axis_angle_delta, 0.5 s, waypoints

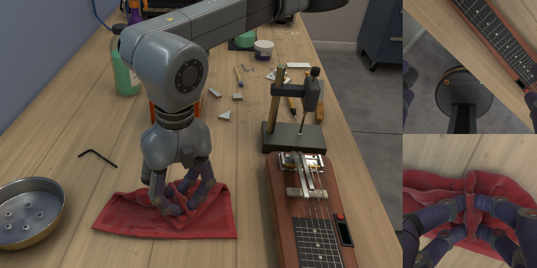R 654 -473 32, 1 0 -100, -96 27 0, 4, tips 22 -11 176, 22 13 176, -22 15 176, -22 -12 176. L 615 -44 275, 0 0 -100, 0 -100 0, 151, tips 22 88 176, 22 -88 176, -22 -88 176, -22 88 176. Camera 885 -134 504, -50 -60 -62, -77 64 1

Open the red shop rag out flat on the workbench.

right position: -0.3 0.9 -0.3; rotation: 0.25 0.38 -0.89 1.1; gripper: 2.4; thumb: 0.0 -1.2 -0.1; index: 0.0 0.9 0.0; middle: 0.0 0.7 0.0; ring: 0.0 -1.0 0.0
left position: 0.1 0.0 0.0
